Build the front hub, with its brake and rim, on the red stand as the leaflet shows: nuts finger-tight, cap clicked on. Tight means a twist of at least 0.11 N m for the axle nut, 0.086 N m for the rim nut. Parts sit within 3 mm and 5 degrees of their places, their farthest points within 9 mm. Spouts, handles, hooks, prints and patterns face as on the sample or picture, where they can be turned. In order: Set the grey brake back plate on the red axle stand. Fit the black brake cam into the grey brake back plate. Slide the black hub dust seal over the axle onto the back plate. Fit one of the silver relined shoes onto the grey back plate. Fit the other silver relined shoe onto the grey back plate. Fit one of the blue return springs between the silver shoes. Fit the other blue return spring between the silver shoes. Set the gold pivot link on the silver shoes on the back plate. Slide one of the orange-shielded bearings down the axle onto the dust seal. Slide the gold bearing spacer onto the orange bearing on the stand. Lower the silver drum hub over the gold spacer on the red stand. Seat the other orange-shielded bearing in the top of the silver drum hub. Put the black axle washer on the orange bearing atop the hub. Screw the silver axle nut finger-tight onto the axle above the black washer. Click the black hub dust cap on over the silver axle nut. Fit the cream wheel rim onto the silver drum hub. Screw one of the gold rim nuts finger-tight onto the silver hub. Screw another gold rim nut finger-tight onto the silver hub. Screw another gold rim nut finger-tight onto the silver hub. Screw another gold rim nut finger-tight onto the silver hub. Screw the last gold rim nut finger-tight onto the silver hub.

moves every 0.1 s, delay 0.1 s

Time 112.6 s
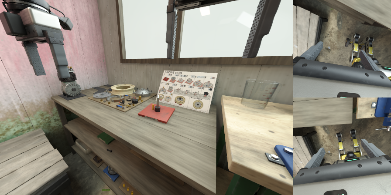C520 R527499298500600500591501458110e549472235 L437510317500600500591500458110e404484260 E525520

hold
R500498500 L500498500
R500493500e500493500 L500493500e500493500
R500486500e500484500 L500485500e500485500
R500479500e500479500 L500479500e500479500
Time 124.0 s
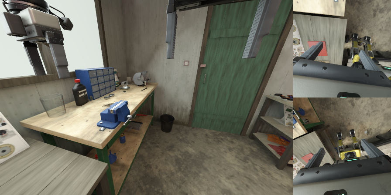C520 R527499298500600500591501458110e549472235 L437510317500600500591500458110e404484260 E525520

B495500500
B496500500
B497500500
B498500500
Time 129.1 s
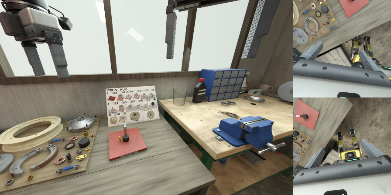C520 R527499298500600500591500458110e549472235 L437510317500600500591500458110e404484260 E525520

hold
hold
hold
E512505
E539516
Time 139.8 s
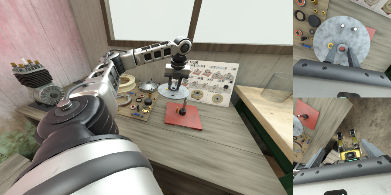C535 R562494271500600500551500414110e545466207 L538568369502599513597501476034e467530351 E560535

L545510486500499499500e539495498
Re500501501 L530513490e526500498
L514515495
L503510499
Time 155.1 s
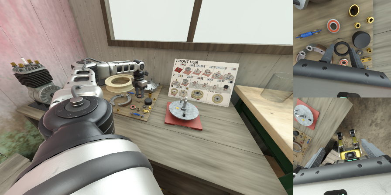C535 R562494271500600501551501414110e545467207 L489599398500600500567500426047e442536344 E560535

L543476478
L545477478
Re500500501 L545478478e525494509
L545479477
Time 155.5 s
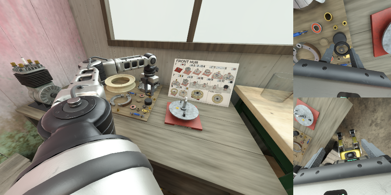C535 R562494271500600500551500414110e545467207 L508588388500600500567500426047e449535347 E560535

L545479478
L546481477500501500500
L546482477
L546483477
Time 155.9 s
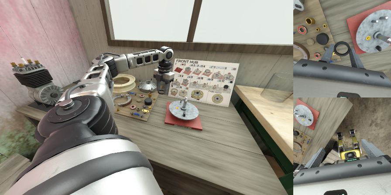C535 R562494271500600501551500414110e545467207 L527579379500600500567500426047e461532350 E560535

L547487477
L547493477
L542502479
L534511483e527498497
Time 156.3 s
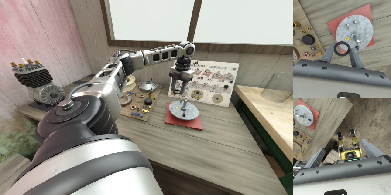C535 R562494271500600501551500414110e545467207 L547573369499600500567500426047e478530352 E560535

L521522490
L510529495
L503533499
L501533500
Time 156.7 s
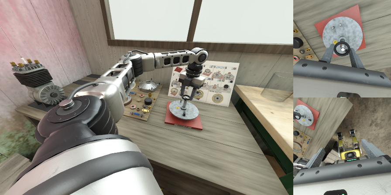C535 R562493271500600501551501414110e545467207 L557581364499600500567500426047e486531351 E560535

L500529500
L499524500
L499513500
hold
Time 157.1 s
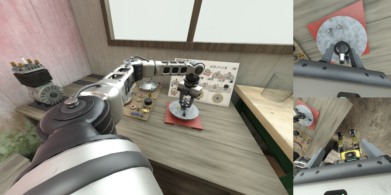C535 R562493271500600501551501414110e545467207 L557593363500600500567500426047e486536351 E560535

L500500500
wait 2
L500501500
L500503500
L500507500
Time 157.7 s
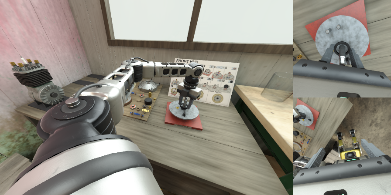C535 R562493271500600501551501414110e545467207 L557595363500600500567500426047e486536351 E560535

L500511500
L500512500
L500515500
L500518500
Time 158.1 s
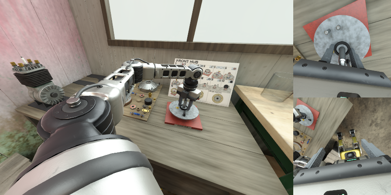C535 R562493271500600501551501414110e545467208 L557597364500600500567500426047e487538351 E560535

L500517500
L500516500
L500515500
L500508500
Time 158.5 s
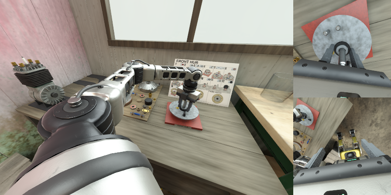C534 R562493271500600501551501414110e545467208 L558599364500600500567500426047e487539352 E560534

L500501500
L500499500
hold
hold
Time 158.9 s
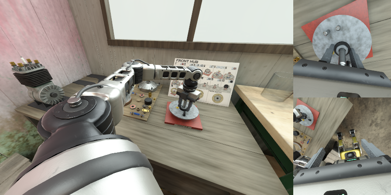C535 R562493271500600501551501414110e545467207 L557599363500600500567500426047e486538351 E560535

L500500500
L500501500500500500510
hold
hold
hold
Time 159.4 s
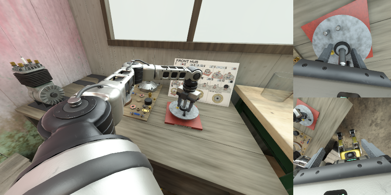C535 R562493271500600501551501414110e545467207 L557599364500600500567500426057e486538351 E560535

L500498500
L500486500e500490501
Re501497499 L500472500e499486500
L500465500
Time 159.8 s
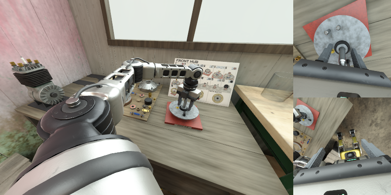C535 R562493271500600500551500414110e545467207 L557595364500600500567500426057e486537351 E560535

L500466500
L500467500
L499467500500500500490
L491473503500498500500
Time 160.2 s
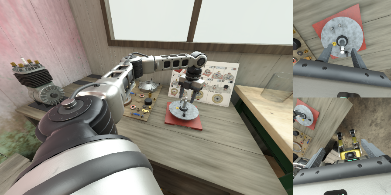C535 R562494271500600500551500414110e545467207 L557581363500600500567500426057e486533351 E560535

L481482507500497500500
L467491511500495500500
L456497514500493500500
L451502517500492501500
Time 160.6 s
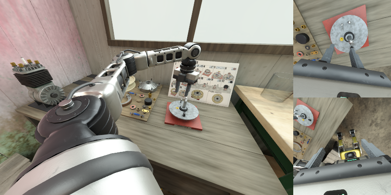C535 R562494271500600501551501414110e545467207 L547574367500600500571500430047e479530352 E560535

L451506517500492501500
L451509517500492500500
L451510517500492500500
L452512517500492500500
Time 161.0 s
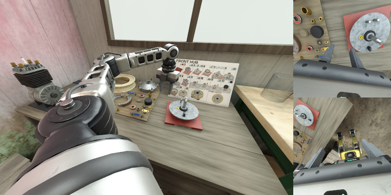C535 R562494271500600501551501414110e545467207 L526577374500600500579500439047e461533350 E560535

L452513516500492500500
L452515516500492501500
L453516516500492501500
L454518516500492500500
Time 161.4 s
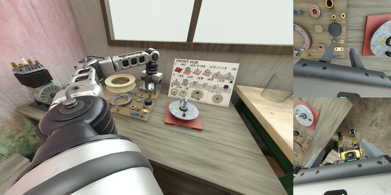C535 R562494271500600501551501414110e545467207 L508582380500600500585500447047e445535346 E560535

L454518516500492500500
L454520516500493500500
Re500500501 L455521515500493500500e481504487
L458521514500493500500
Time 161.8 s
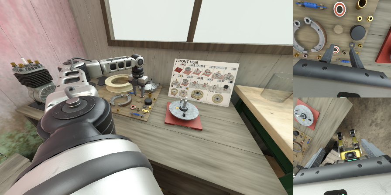C535 R562494271500600501551501414110e545467207 L486591388500600500591500458047e434535340 E560535

L462520513500494500500
L470516510500495501500
L480511507500496500500
L490506504
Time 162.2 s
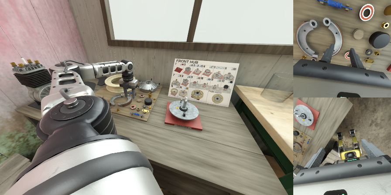C535 R562494271500600501551501414110e545467207 L471599393500600500594500466047e429536336 E560535

L496502501
hold
hold
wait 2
L500511500
